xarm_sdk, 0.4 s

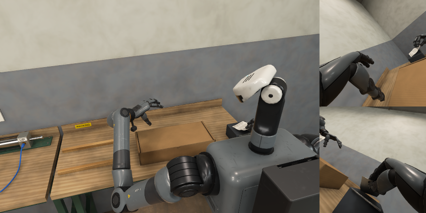R 461 -274 982, 79 44 -43, 38 21 90, 0, tips 16 38 123, 24 50 124, 6 51 124, -13 47 121. L 597 202 1078, 33 -63 -71, -33 63 -71, 91, tips 17 7 123, 28 -100 125, 6 -100 125, -17 -100 121. Base. Camera -367 383 1688, 85 -19 -50, -24 -97 -5
right.set_servo_cartesian([461.3, -274.1, 981.9, 115.7, 0.0, 119.3])
right.set_gripper_position(0)
right.move_thumb(16.4, 38.0, 122.8)
right.move_index(23.7, 49.6, 124.5)
right.move_middle(5.6, 51.0, 124.3)
right.move_ring(-12.6, 47.2, 121.3)
left.set_servo_cartesian([596.7, 202.1, 1078.1, -134.9, 0.0, -152.4])
left.set_gripper_position(801)
left.move_thumb(16.5, 7.0, 123.5)
left.move_index(28.4, -100.0, 125.0)
left.move_middle(5.6, -100.1, 124.9)
left.move_ring(-17.3, -99.7, 121.4)
base.move(0.0, 0.0, 0.0)

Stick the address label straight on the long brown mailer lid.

right.set_servo_cartesian([475.7, -274.5, 1024.0, 115.6, 0.1, 119.3])
right.move_thumb(17.8, 49.3, 119.0)
right.move_index(22.9, 41.6, 121.1)
right.move_middle(5.6, 46.4, 122.1)
right.move_ring(-13.0, 47.0, 121.3)
left.set_servo_cartesian([596.8, 202.0, 1078.1, -134.9, 0.0, -152.4])
left.set_gripper_position(800)
left.move_thumb(16.8, 6.5, 123.9)
left.move_index(27.9, -100.0, 125.0)
left.move_middle(5.6, -100.3, 124.8)
left.move_ring(-17.1, -99.4, 121.3)
